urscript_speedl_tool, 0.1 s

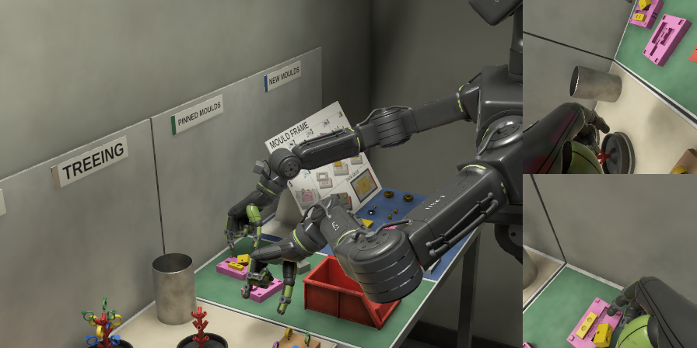R -75 785 1518, -4 84 -55, -90 21 39, 27, tips 15 18 124, 15 75 125, 7 44 75, -10 40 66, -21 39 59. L -24 744 1202, -33 87 -38, 76 1 -64, 50, tips 15 -2 125, 15 -91 125, 7 -44 74, -10 -40 66, -22 -39 59. Base. Camera 847, -1 37 93, 100 4 0

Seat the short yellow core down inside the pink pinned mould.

speedl(in_tool([-0.035, 0.013, 0.046, -0.08, 0.04, -0.01]), a=5) # right
rq_move(212) # right
set_thumb([0.001, 0.092, -0.010]) # right
set_index([0.010, -0.090, -0.020]) # right
set_middle([0.000, -0.001, -0.030]) # right
set_ring([0.000, 0.011, -0.020]) # right
set_little([0.000, 0.000, 0.000]) # right
speedl(in_tool([0.000, 0.000, 0.000, 0.00, 0.00, 0.00]), a=5) # left
rq_move(121) # left
set_thumb([0.000, 0.000, 0.000]) # left
set_index([0.000, 0.000, 0.000]) # left
set_middle([0.000, 0.000, 0.000]) # left
set_ring([0.000, 0.000, 0.000]) # left
set_little([0.000, 0.000, 0.000]) # left
set_base([0.000, 0.000, 0.00])
